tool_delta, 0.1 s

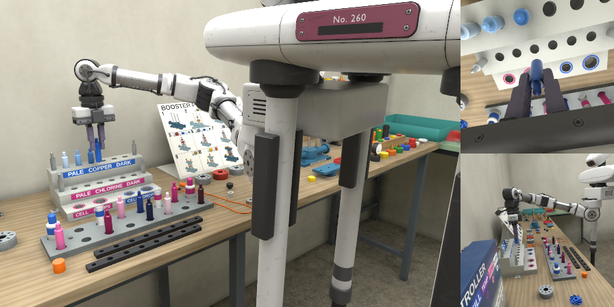R -407 262 989, 1 100 -1, 77 0 64, 17. Base. Camera 1292, 0 28 96, 100 0 0

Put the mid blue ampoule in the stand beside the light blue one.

R549524494500501501496 B500500500
